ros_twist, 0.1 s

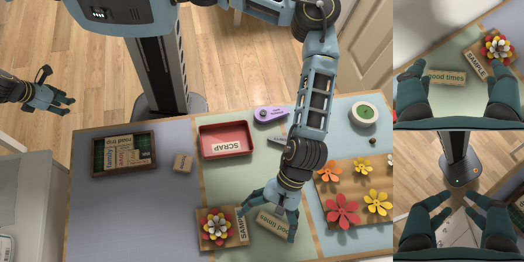R 289 -192 93, -37 21 -91, 49 87 0, 26, tips 19 -21 131, 19 21 131, -19 21 131, -19 -21 131. L 577 443 79, 52 -21 -83, -36 -93 1, 112, tips 19 66 131, 19 -66 131, -19 -66 131, -19 67 131. Base. Camera 703 312 825, -43 -9 -90, -12 99 -5

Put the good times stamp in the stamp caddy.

right_twist: {linear: {x: 0.000, y: 0.000, z: 0.000}, angular: {x: 0.00, y: 0.00, z: 0.00}}
right_gripper: {position: 0.026}
right_thumb: {thumb_x: 0.000, thumb_y: 0.000, thumb_z: 0.000}
right_index: {index_x: 0.000, index_y: 0.000, index_z: 0.000}
right_middle: {middle_x: 0.000, middle_y: 0.000, middle_z: 0.000}
right_ring: {ring_x: 0.000, ring_y: 0.000, ring_z: 0.000}
left_twist: {linear: {x: 0.023, y: 0.056, z: -0.063}, angular: {x: 0.00, y: -0.06, z: -0.11}}
left_gripper: {position: 0.112}
left_thumb: {thumb_x: 0.000, thumb_y: 0.000, thumb_z: 0.000}
left_index: {index_x: 0.000, index_y: 0.000, index_z: 0.000}
left_middle: {middle_x: 0.000, middle_y: 0.000, middle_z: 0.000}
left_ring: {ring_x: 0.000, ring_y: 0.000, ring_z: 0.000}
cmd_vel: {linear: {x: 0.000, y: 0.000}, angular: {z: 0.00}}
